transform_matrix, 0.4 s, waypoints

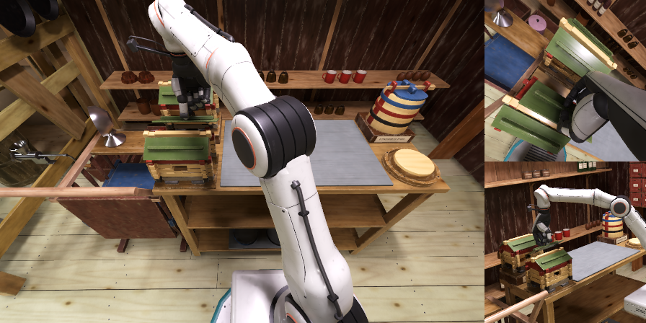R 587 335 218, -49 0 -87, 87 -3 -49, 0, tips 25 52 154, 26 80 156, 9 64 88, -14 60 80, -31 59 72. Base. Camera 21 157 634, 67 -1 -74, -1 -100 0
matrix: 0.023 0.870 -0.492 0.587 1.000 -0.029 -0.004 0.335 -0.018 -0.492 -0.871 0.218; gripper: 0.000; thumb: 0.025 0.052 0.154; index: 0.026 0.080 0.156; middle: 0.009 0.064 0.088; ring: -0.014 0.060 0.080; little: -0.031 0.059 0.072
base: 0.000 0.000 0.000

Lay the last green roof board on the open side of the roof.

matrix: 0.026 0.864 -0.503 0.592 1.000 -0.028 0.003 0.366 -0.012 -0.503 -0.864 0.190; thumb: 0.025 0.058 0.151; index: 0.027 0.073 0.153; little: -0.030 0.059 0.073
base: 0.000 0.000 0.001
